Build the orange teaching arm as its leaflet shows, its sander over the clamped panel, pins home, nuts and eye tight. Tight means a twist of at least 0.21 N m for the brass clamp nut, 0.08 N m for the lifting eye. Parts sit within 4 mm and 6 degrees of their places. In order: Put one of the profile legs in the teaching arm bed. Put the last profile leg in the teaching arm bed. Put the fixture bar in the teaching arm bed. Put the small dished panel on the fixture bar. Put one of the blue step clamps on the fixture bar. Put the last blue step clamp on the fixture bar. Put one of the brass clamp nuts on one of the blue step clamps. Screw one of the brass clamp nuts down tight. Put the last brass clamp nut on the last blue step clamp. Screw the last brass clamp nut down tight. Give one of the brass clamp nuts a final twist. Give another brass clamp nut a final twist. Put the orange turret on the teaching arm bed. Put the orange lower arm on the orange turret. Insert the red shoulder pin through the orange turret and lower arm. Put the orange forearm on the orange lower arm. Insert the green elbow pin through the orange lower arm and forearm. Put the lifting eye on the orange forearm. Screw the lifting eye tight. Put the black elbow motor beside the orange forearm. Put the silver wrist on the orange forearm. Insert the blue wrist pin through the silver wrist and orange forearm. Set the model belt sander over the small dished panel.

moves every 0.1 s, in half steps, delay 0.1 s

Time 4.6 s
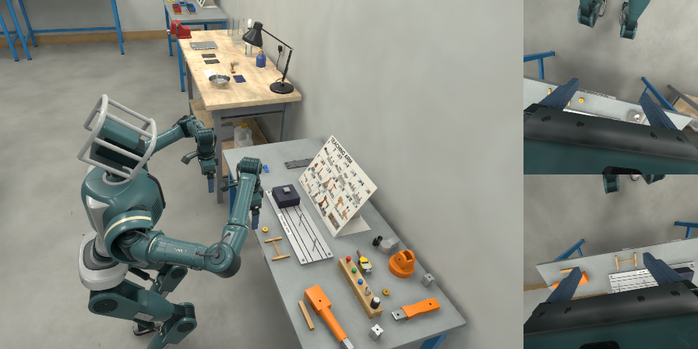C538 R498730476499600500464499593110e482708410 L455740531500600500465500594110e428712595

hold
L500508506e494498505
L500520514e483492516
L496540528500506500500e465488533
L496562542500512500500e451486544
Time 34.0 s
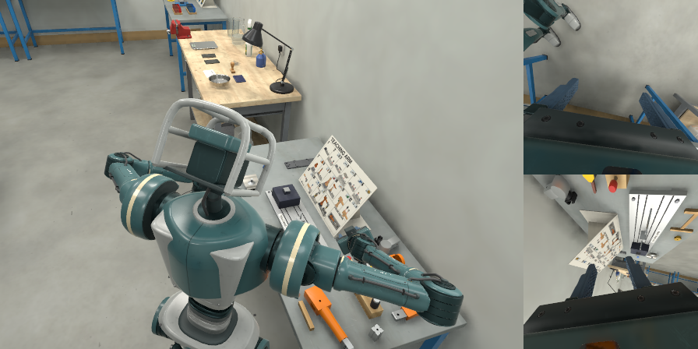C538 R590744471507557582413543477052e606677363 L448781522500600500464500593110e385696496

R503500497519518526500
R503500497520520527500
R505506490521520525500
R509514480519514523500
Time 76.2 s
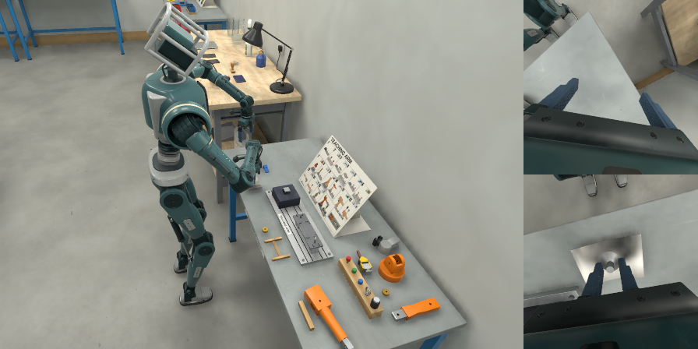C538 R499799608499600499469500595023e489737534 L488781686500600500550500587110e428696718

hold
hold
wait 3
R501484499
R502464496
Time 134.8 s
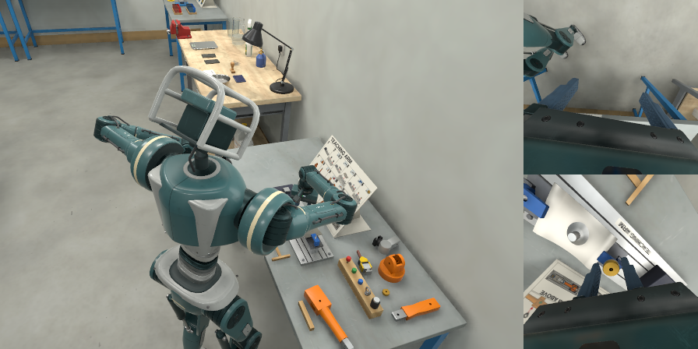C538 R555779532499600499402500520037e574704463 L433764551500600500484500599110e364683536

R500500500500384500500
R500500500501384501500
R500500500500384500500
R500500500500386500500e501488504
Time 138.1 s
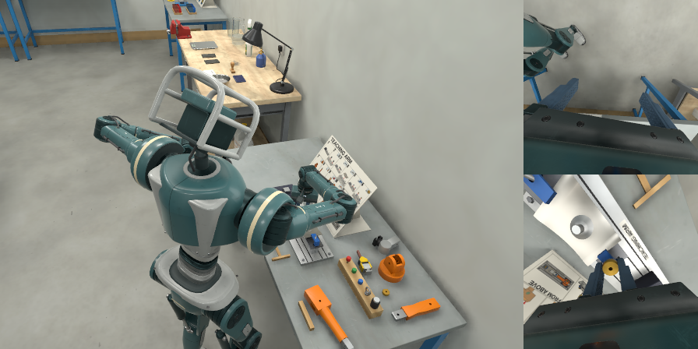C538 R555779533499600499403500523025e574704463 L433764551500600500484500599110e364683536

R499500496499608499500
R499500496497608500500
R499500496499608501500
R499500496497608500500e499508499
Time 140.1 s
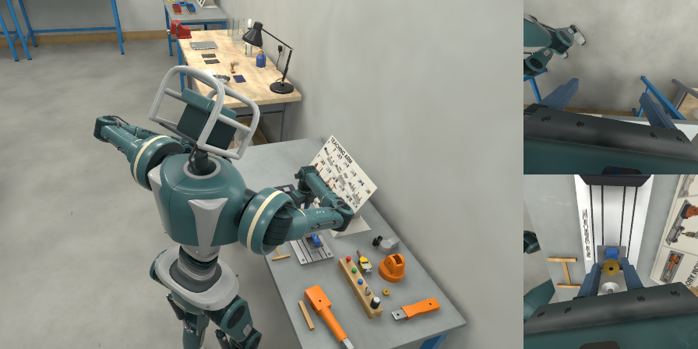C538 R555779532499600498583502556037e572710461 L433764551500600500484500599110e364683536

R501498501501388501500
R500500500501384501500e507484502
R501502499500386500500
R500500500500384500500
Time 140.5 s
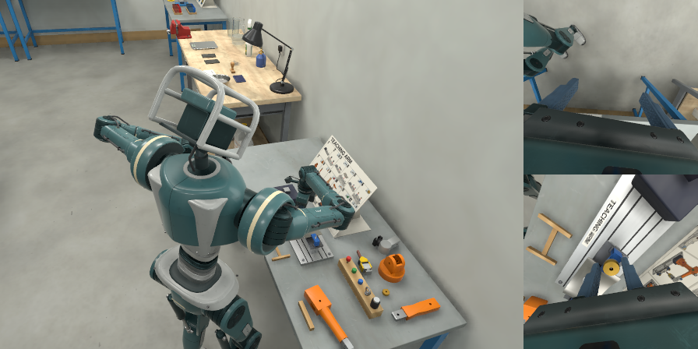C538 R555779532499600498516502599037e573707462 L433764551500600500484500599110e364683536

R500500500500384500500
R500500500501384501500e504486504
R500500500501384501500
R500500500500384500500
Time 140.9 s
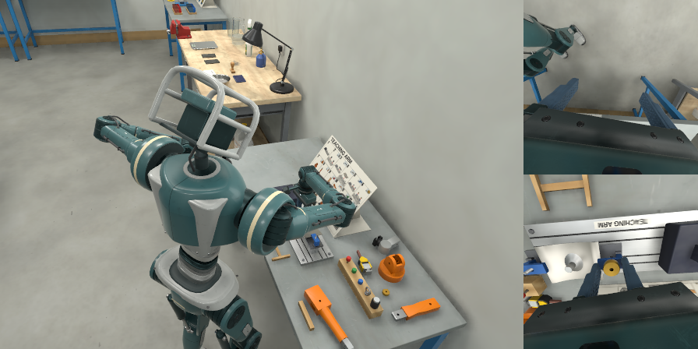C538 R555779532499600498446501584037e574706462 L433764551500600500484500599110e364683536

R500500500500384500500
R500498500500384500500e501488504
R500500500500384500500
R500500500501384501500
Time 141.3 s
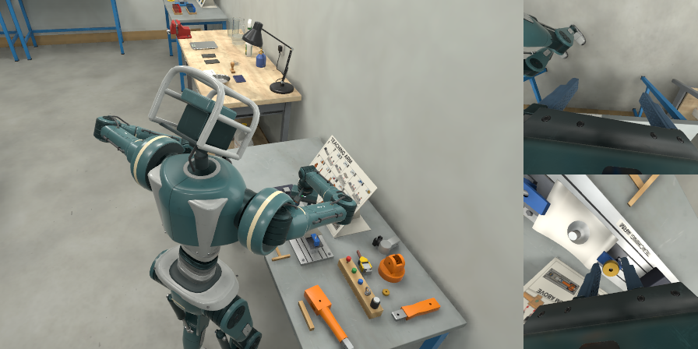C538 R555779532499600498401500516037e574704463 L433764551500600500484500599110e364683536

R500500500501384501500
R500498500500384500500e503486503
R500500500500384500500
R499500501500382500500
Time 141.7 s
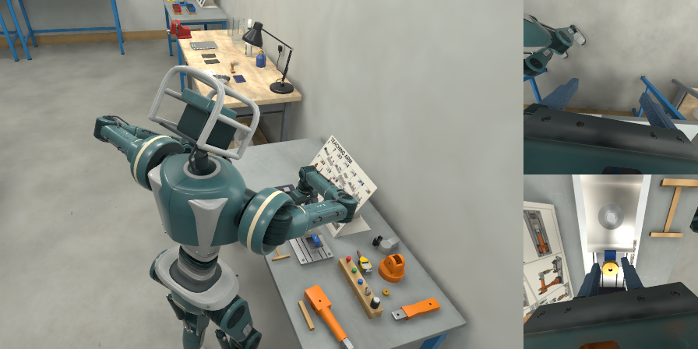C538 R555779532499600499422498438037e574702463 L433764551500600500484500599110e364683536

R500502500500384500500
R500500500501384501500e501490504
R500500500501384501500
R500498500500392500500
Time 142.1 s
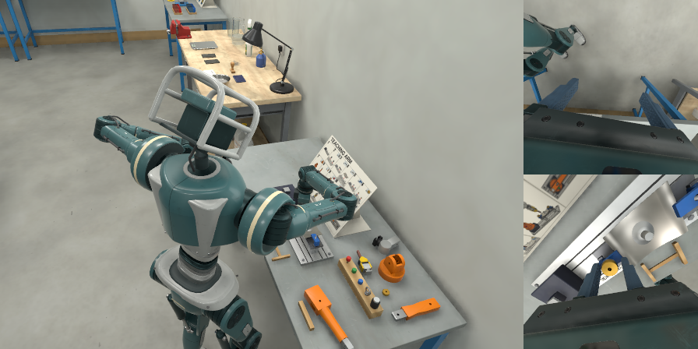C538 R555779532499600498505498400037e575700464 L433764551500600500484500599110e364683536

R500500500500430500500
hold
hold
R500500500500500500463
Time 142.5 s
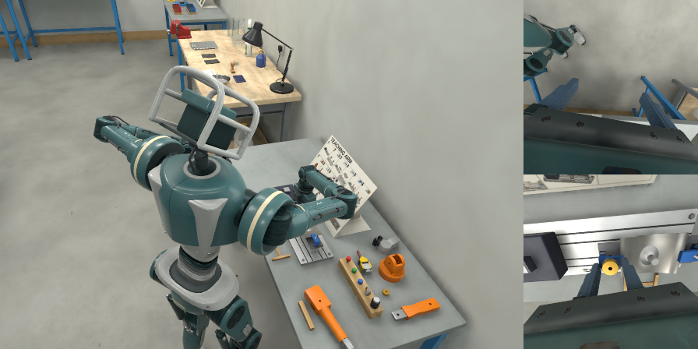C538 R555779532499600498545499411037e574700464 L433764551500600500484500599110e364683536

hold
hold
hold
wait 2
R501500499500508500500
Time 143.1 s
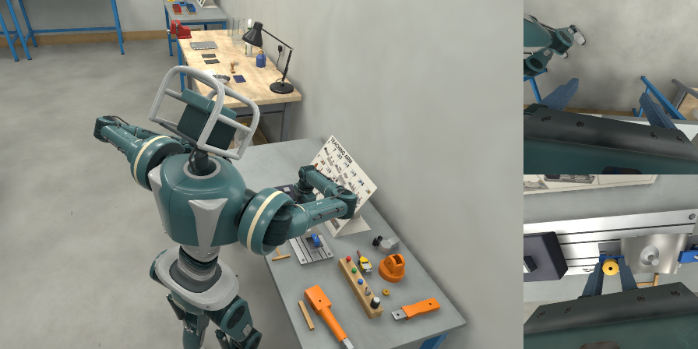C538 R555779532499600498545499411026e574700464 L433764551500600500484500599110e364683536

R501500499500546500500
R501500499500590500500e501500499
R501500499499612499500
R501500499499616499500
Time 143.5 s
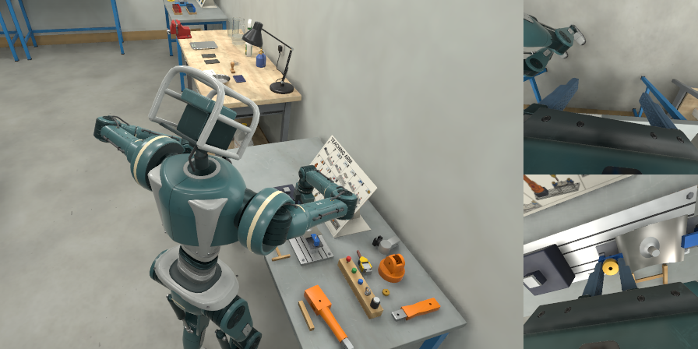C538 R555779532499600499514499401026e575700464 L433764551500600500484500599110e364683536

R500500497499616499500
R500500497499612499500e500504497
R500500497500586500500
R500500497499556501500
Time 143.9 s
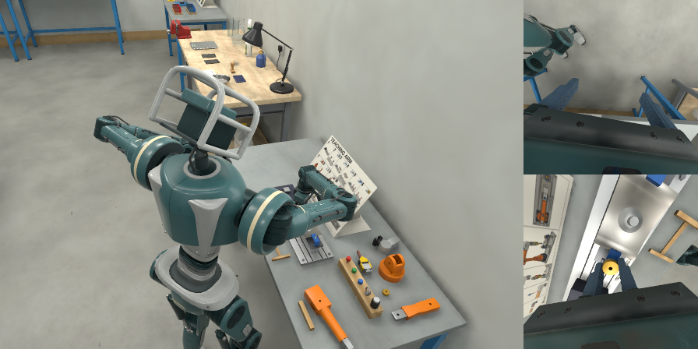C538 R555779533499600499437499422026e574702464 L433764551500600500484500599110e364683536

R500500497499542501500
R499500499500538500500
R499500499500538500500
R499500499499544499500
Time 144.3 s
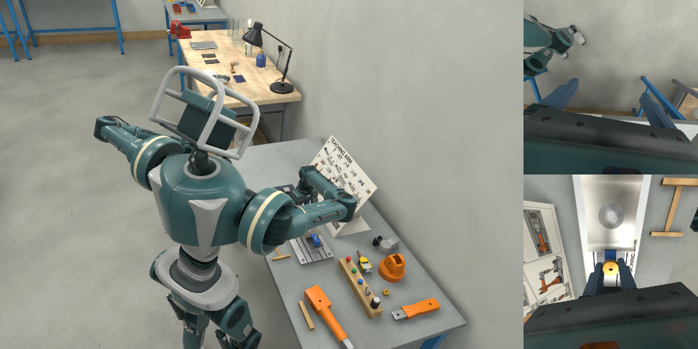C538 R555779532499600499414499449025e574702463 L433764551500600500484500599110e364683536

R499500499499568499500e499500501
R499500499499596499500
R499500499499612499500
R499500499499616499500e497510497
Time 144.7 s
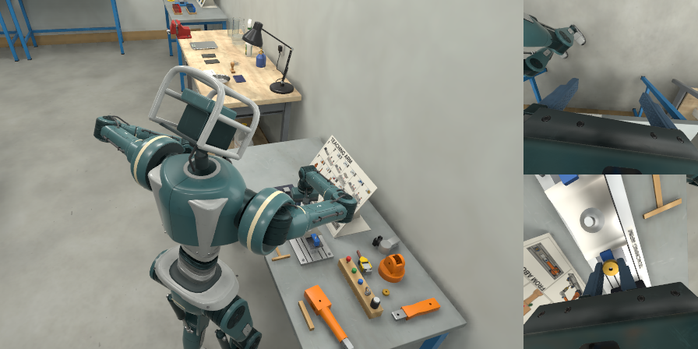C538 R555779532499600499400499495025e574703463 L433764551500600500484500599110e364683536

R500502497497618500500
R500502497497618500500e497506500
R500502497499616499500
R500500497499616499500
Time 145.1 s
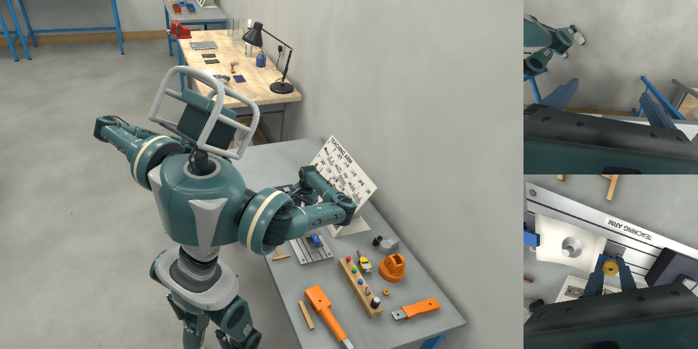C538 R555779532499600499430500571025e574705462 L433764551500600500484500599110e364683536

R500500497497616500500
R500502497497616500500e497508500
R500502497497616500500
R500502497497616500500
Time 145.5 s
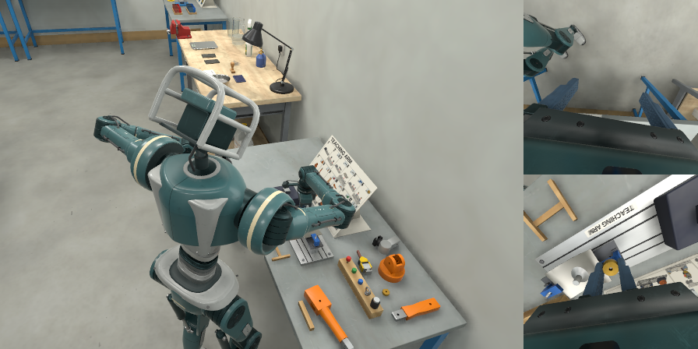C538 R555779532499600499505501600025e573708462 L433764551500600500484500599110e364683536

R500502497497616500500
R500502497497610500500e494510500
R500500497497570500500
R500500497499528501500
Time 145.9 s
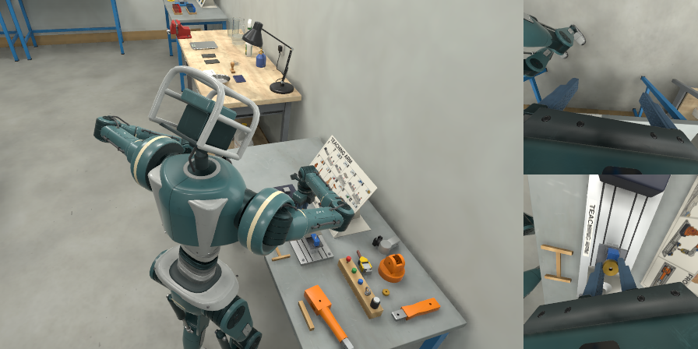C538 R555779532499600499577501564025e572710461 L433764551500600500484500599110e364683536

hold
hold
R500500500500500500500
hold
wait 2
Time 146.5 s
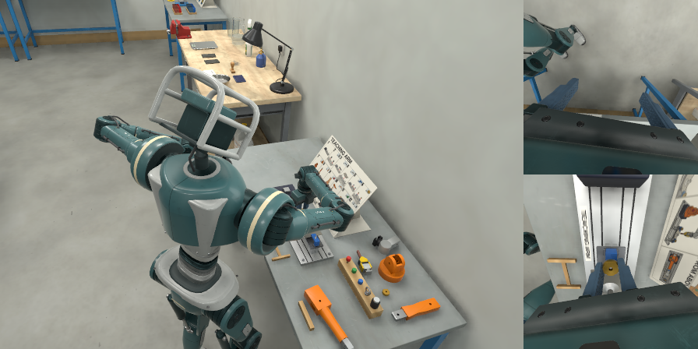C538 R555779532500600499584501554025e572710461 L433764551500600500484500599110e364683536

R500500500500500500515
R500500500500500500512
hold
hold
R500500500500496500500
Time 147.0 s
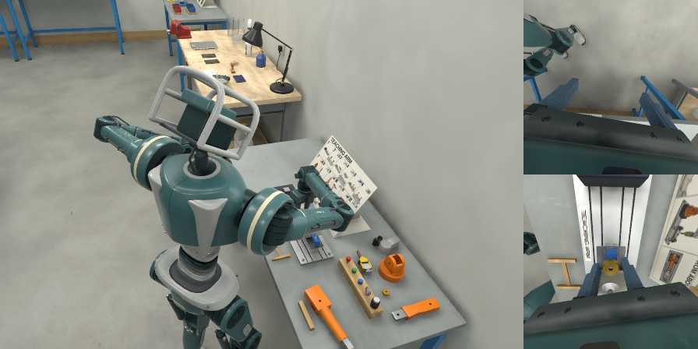C538 R555779532500600499584501554037e572710461 L433764551500600500484500599110e364683536

R499500499499460501500
R500500497499416501500
R501500499500390500500
R500500500501384501500e506484503
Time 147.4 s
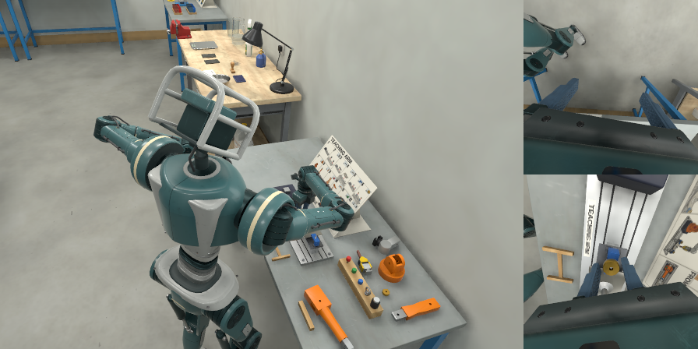C538 R555779532499600498566502576037e572710461 L433764551500600500484500599110e364683536

R500500500501384501500
R500500500500384500500
R500500500500384500500
R500500500500384500500e504486504
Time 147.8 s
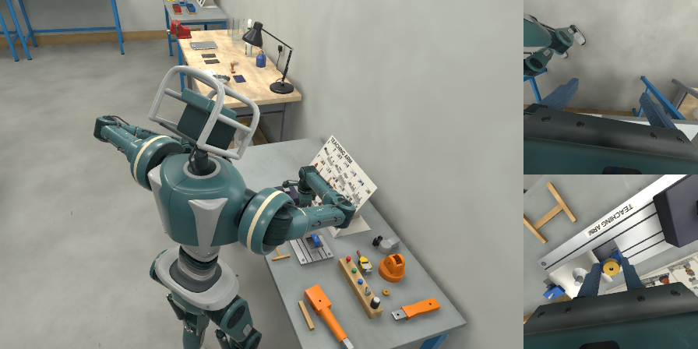C538 R555779532499600498488501599037e573707462 L433764551500600500484500599110e364683536

R500500500501386501500
R500500500501384501500
R500500500500384500500
R500500500500384500500e501486507
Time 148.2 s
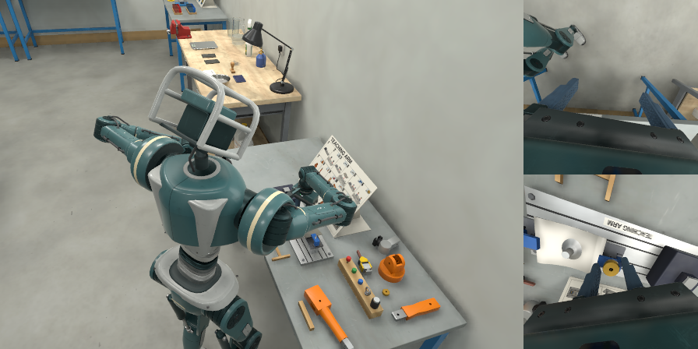C538 R555779532499600499413500549037e574705462 L433764551500600500484500599110e364683536

R500500500500384500500
R500498500500384500500
R500500500500384500500
R500500500500382500500e501488504
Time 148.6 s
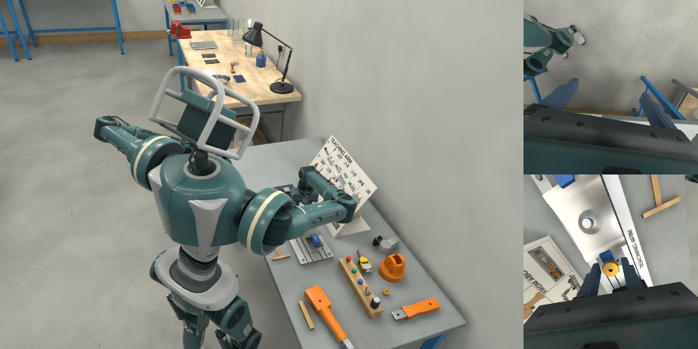C538 R555779532499600498402499479037e574703463 L433764551500600500484500599110e364683536

R500500500500384500500
R499498501501384501500
R500500500501384501500
R501500499500384500500e501490501
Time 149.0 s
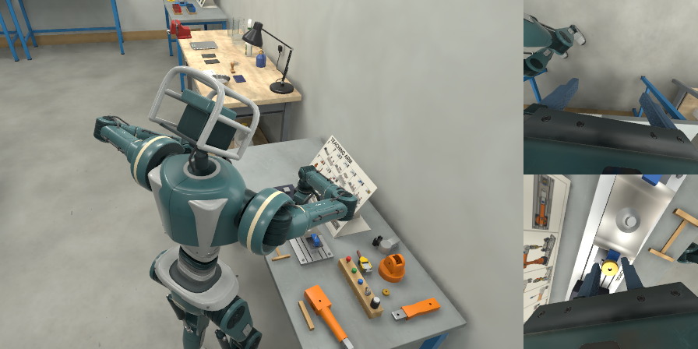C538 R555779532499600498451498413037e574701464 L433764551500600500484500599110e364683536

R500500500500384500500
R499500501500388500500
R500502500500422500500
R500500500500466500500
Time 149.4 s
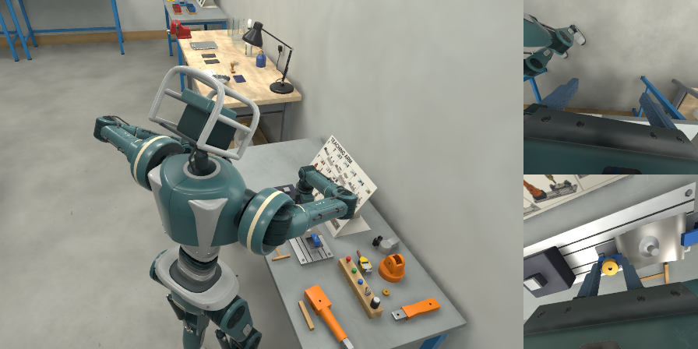C538 R555779532499600498531498405037e574700464 L433764551500600500484500599110e364683536

hold
R500500500500500500463
hold
hold
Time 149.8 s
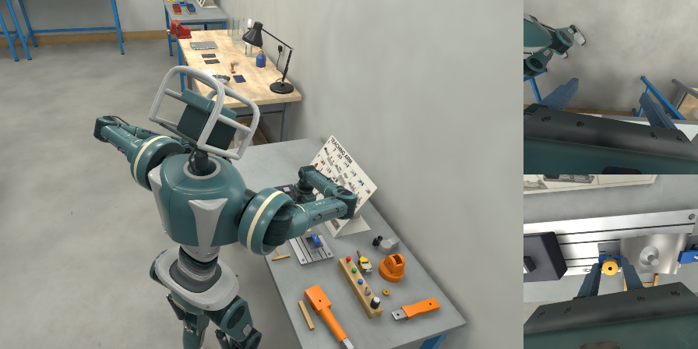C538 R555779532499600498545499411035e574700464 L433764551500600500484500599110e364683536

hold
R501500499500504500500
R501500499500538500500e501498499
R501500499500582500500
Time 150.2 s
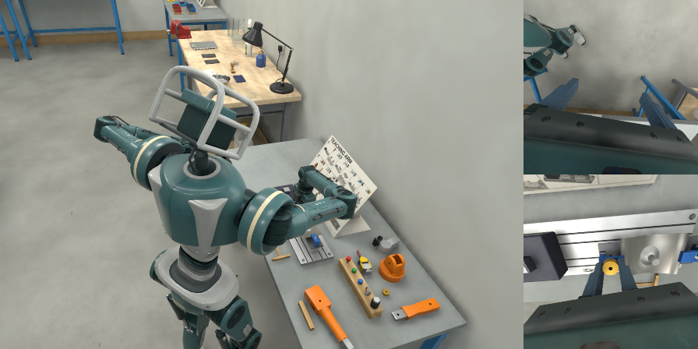C538 R555779532499600498544499410026e574700464 L433764551500600500484500599110e364683536

R501500499500610500500
R501500499500616500500e502504496
R501500499499616499500
R500500497497616500500
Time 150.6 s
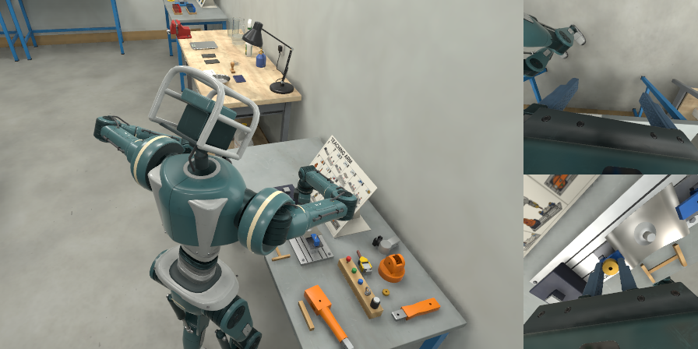C538 R555779532499600499478499403026e574701464 L433764551500600500484500599110e364683536

R502500496497616500500e500506497
R502500496499618501500
R500500497500616500500
R500500497499616499500e499506499
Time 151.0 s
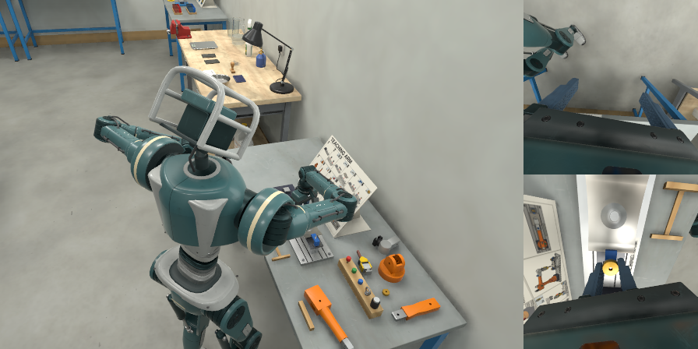C538 R555779532499600499413499451025e574702463 L433764551500600500484500599110e364683536

R500500497499616499500
R500500497497618500500
R500500497497618500500
R500500497499618499500e499506499
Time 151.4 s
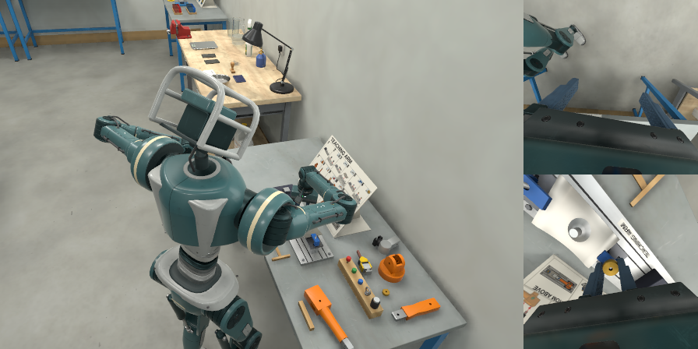C538 R555779532499600499405499532025e574704463 L433764551500600500484500599110e364683536

R500500497499616499500
R500500497497616500500
R500500497497616500500
R500500497497618500500e496508498
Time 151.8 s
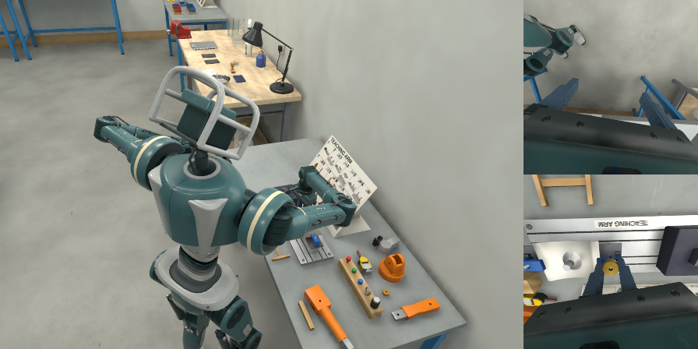C538 R555779532499600499460500592025e574706462 L433764551500600500484500599110e364683536

R500500497497618500500
R500500497497616500500
R500500497497616500500e496510498
R500500497497612500500
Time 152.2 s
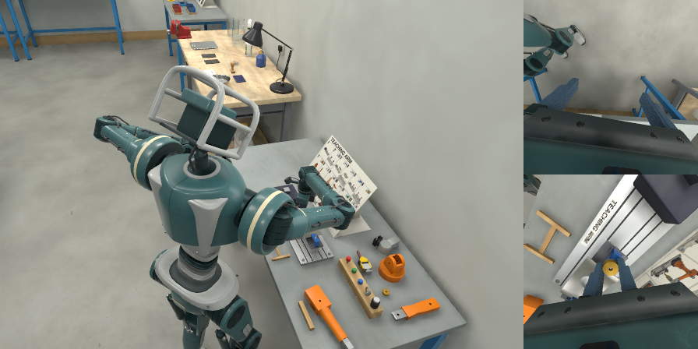C538 R555779532499600499541501591025e573709461 L433764551500600500484500599110e364683536

R500500497497578500500
R500500497497536500500
hold
hold
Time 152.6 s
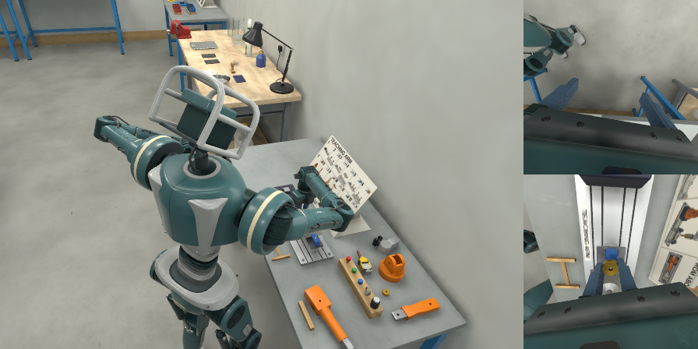C538 R555779532500600499583501555025e572711461 L433764551500600500484500599110e364683536

R500500497499500501515
R500500497499498501512
hold
hold
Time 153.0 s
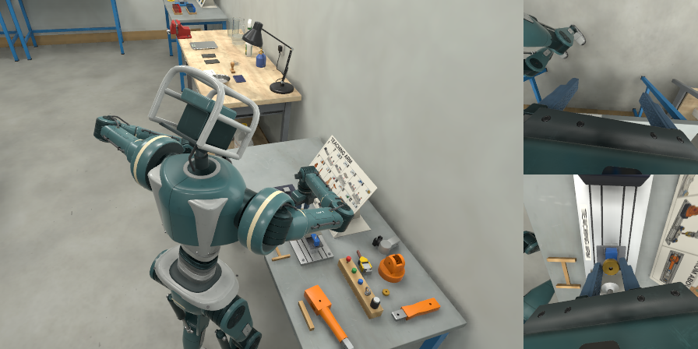C538 R555779532499600498584502555036e572711461 L433764551500600500484500599110e364683536

R499500501500498500500
R500500500500462500500
R500500500500418500500
R500500500500392500500e506484503
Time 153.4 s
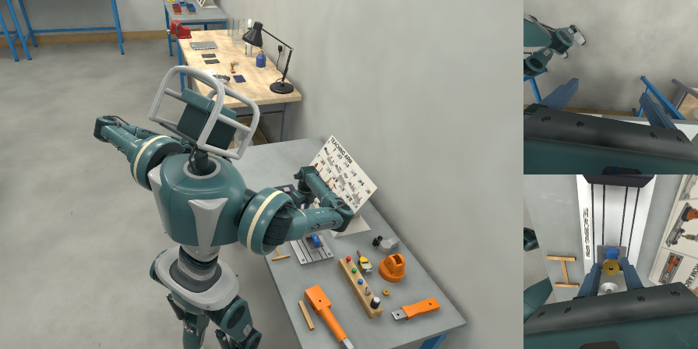C538 R555779532499600498572502569037e572710461 L433764551500600500484500599110e364683536

R499500501501386501500
R500500500501382501500
R500500500501382501500e504486504
R500500500500384500500
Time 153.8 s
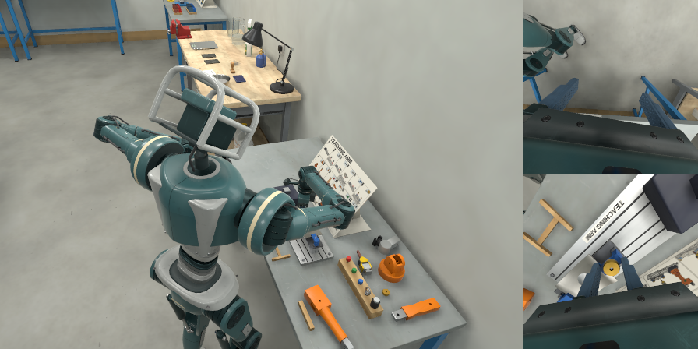C538 R555779532499600498509502600037e573708461 L433764551500600500484500599110e364683536

R500500500500384500500
R500500500500384500500
R500500500500384500500e503486506
R500498500501384501500
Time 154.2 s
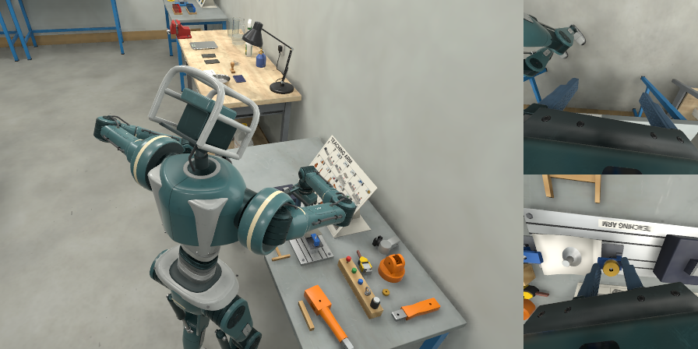C538 R555779532499600498432501573037e574706462 L433764551500600500484500599110e364683536

R500498500501384501500
R500500500500384500500
R500502500500384500500e501488504
R500500500500384500500
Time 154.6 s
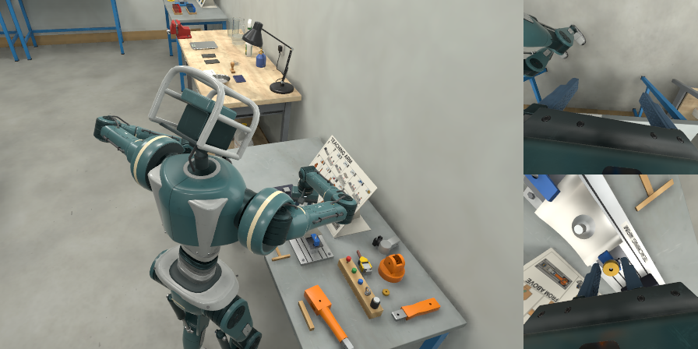C538 R555779532499600499400499498037e574704463 L433764551500600500484500599110e364683536

R500498500500384500500
R500500500500384500500
R500500500500386500500e500490506
R500500500500422500500
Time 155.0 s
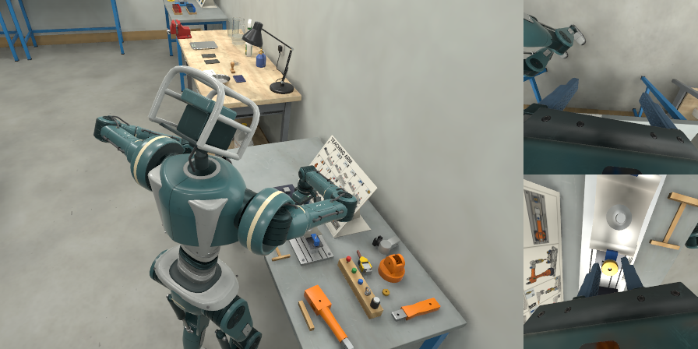C538 R555779532499600498435498424037e574702463 L433764551500600500484500599110e364683536

R500500500500466500500
hold
R500500500500500500463
hold
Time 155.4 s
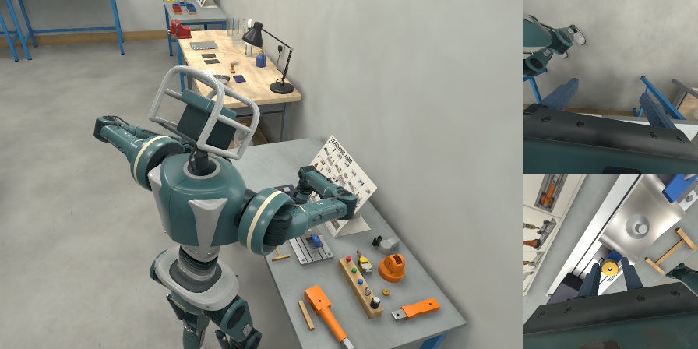C538 R555779532499600498465498406037e574701464 L433764551500600500484500599110e364683536

hold
hold
R499500499500504500500
R499500499500534500500
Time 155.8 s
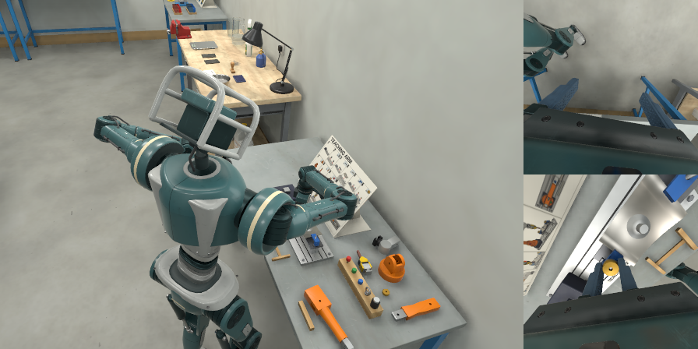C538 R555779532500600498465498406026e574701464 L433764551500600500484500599110e364683536

R499500499500574500500
R499500499500600500500
R499500499500604500500e500504497
R500500497500604500500
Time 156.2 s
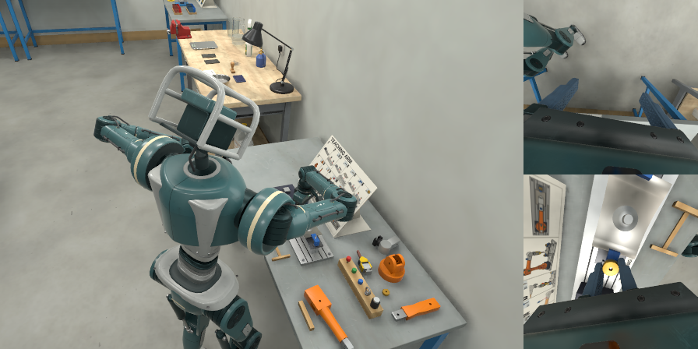C538 R555779532499600499428499430026e574702463 L433764551500600500484500599110e364683536

R500500497499606501500
R500500497497606500500
R500500497497606500500e499504499
R499500499500606500500
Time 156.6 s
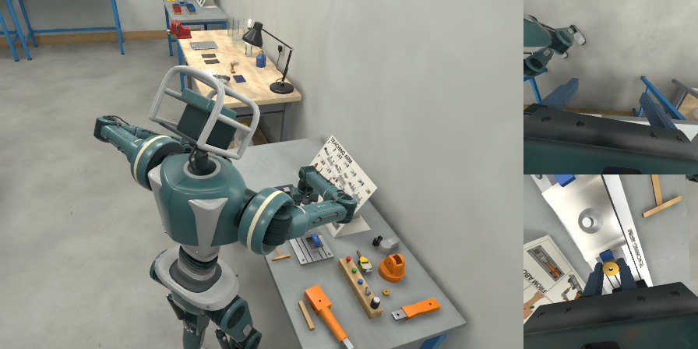C538 R555779532499600499400499498026e574704463 L433764551500600500484500599110e364683536

R500500497500606500500
R500500497499604499500
R500500497497604500500e499506499
R500500497497606500500
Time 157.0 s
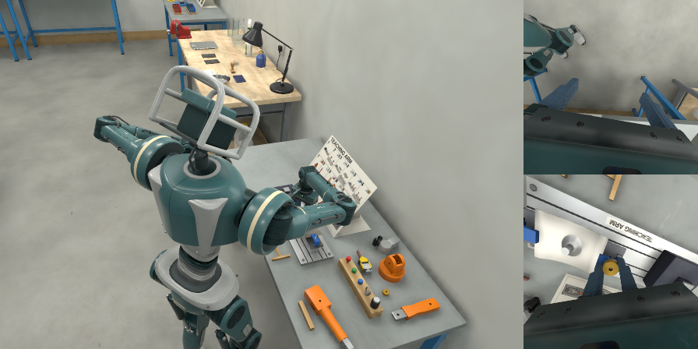C538 R555779532499600499425500567026e574705462 L433764551500600500484500599110e364683536

R500500497499606499500
R500500497499606499500
R500500497500606500500e499508499
R500500497500604500500
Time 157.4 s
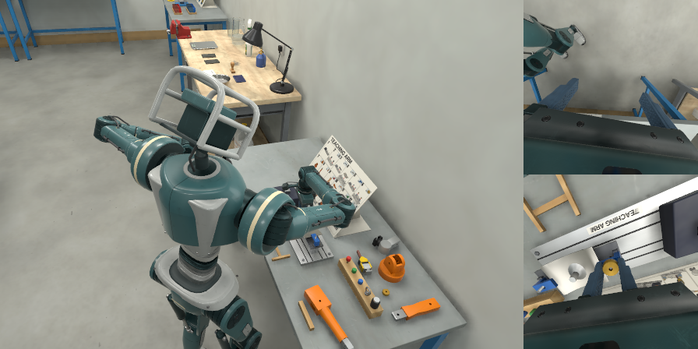C538 R555779532499600499492501600026e573708462 L433764551500600500484500599110e364683536

R500500497499604501500
R500500497497606500500
R500500497497602500500e496508498
R500500497499570499500
